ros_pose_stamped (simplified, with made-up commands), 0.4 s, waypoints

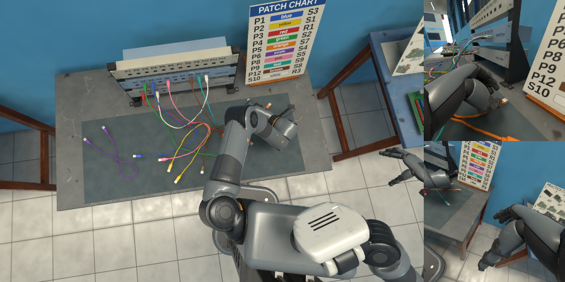R 309 -419 224, -7 29 -95, 98 18 -2, 96, tips 17 -13 122, 29 106 123, 6 107 125, -18 107 121. L 576 94 57, 65 23 -73, 2 -96 -29, 20, tips 17 -29 124, 25 -65 125, 6 -65 125, -13 -40 67. Base. Camera 129 238 1196, 21 3 -98, 11 -99 0
right_pose: {position: {x: 0.3094, y: -0.4194, z: 0.2237}, orientation: {x: -0.634, y: -0.758, z: -0.091, w: 0.123}}
right_gripper: {position: 0.0960}
right_thumb: {thumb_x: 0.0169, thumb_y: -0.0128, thumb_z: 0.1219}
right_index: {index_x: 0.0291, index_y: 0.1061, index_z: 0.1235}
right_middle: {middle_x: 0.0056, middle_y: 0.1071, middle_z: 0.1246}
right_ring: {ring_x: -0.0180, ring_y: 0.1069, ring_z: 0.1210}
left_pose: {position: {x: 0.5764, y: 0.0937, z: 0.0575}, orientation: {x: -0.928, y: 0.040, z: -0.343, w: 0.140}}
left_gripper: {position: 0.0197}
left_thumb: {thumb_x: 0.0168, thumb_y: -0.0290, thumb_z: 0.1237}
left_index: {index_x: 0.0251, index_y: -0.0651, index_z: 0.1247}
left_middle: {middle_x: 0.0056, middle_y: -0.0655, middle_z: 0.1247}
left_ring: {ring_x: -0.0131, ring_y: -0.0400, ring_z: 0.0666}
base: {forward: 0.0000, left: 0.0000, turn_left: 0.000}

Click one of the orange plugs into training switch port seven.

right_pose: {position: {x: 0.3096, y: -0.4192, z: 0.2237}, orientation: {x: -0.634, y: -0.758, z: -0.091, w: 0.123}}
right_thumb: {thumb_x: 0.0168, thumb_y: -0.0127, thumb_z: 0.1219}
right_index: {index_x: 0.0291, index_y: 0.1059, index_z: 0.1235}
right_middle: {middle_x: 0.0056, middle_y: 0.1070, middle_z: 0.1246}
right_ring: {ring_x: -0.0180, ring_y: 0.1068, ring_z: 0.1211}
left_pose: {position: {x: 0.5925, y: 0.1026, z: 0.0243}, orientation: {x: -0.930, y: 0.051, z: -0.338, w: 0.131}}
left_thumb: {thumb_x: 0.0170, thumb_y: -0.0288, thumb_z: 0.1238}
left_index: {index_x: 0.0254, index_y: -0.0654, index_z: 0.1248}
left_middle: {middle_x: 0.0056, middle_y: -0.0653, middle_z: 0.1246}
left_ring: {ring_x: -0.0132, ring_y: -0.0400, ring_z: 0.0661}
